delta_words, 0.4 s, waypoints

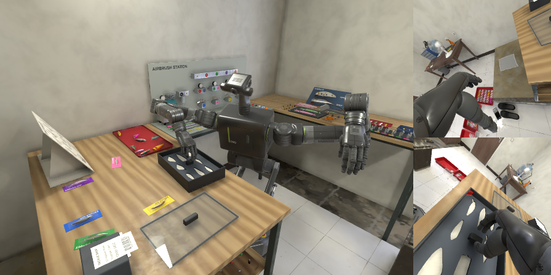R -85 550 988, 0 100 -3, 58 -2 -82, 28, tips 15 25 124, 24 68 125, 7 68 125, -10 40 66, -21 39 59. L 495 408 697, 0 100 0, 36 0 93, 96, tips 15 12 123, 21 -106 124, 4 -106 125, -13 -107 122, -28 -104 102. Base. Camera 625, 0 41 91, 100 0 0

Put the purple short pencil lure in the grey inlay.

R up 27 near 1 tipaway 2 close 1t501499500i500500500m500500500l501500501 L right 0 B500500500
